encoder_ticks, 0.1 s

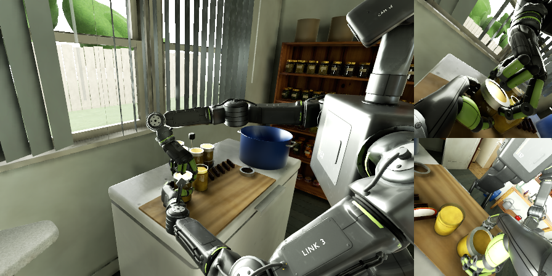R joints 85 8 -93 31 114 -112 -139, 530 -138 111, 0 0 -100, -96 27 0, 64, tips 16 7 125, 24 86 125, 6 87 125, -10 40 60, -21 40 55. L joints 42 11 -60 65 123 -23 -4, 530 -139 64, -25 -94 -21, -97 26 0, 60, tips 15 -9 124, 21 -84 125, 4 -85 125, -13 -85 122, -28 -81 109. Torso joints 465. Base. Camera 309 562 527, 18 -92 -34, -98 -20 4
3011,2142,987,2399,3350,772,472,64,16,7,125,24,86,125,6,87,125,-10,40,60,-21,40,55,2523,2177,1365,2784,3452,1782,2005,60,15,-9,124,21,-84,125,4,-85,125,-13,-85,122,-28,-81,109,465,0,0,2048

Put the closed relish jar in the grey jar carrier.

3002,2212,1019,2486,3395,851,650,49,18,44,118,23,67,123,6,69,121,-10,40,58,-21,40,54,2525,2177,1364,2784,3452,1781,2008,45,17,-47,116,21,-65,123,5,-72,123,-12,-79,122,-28,-80,109,464,0,0,2048
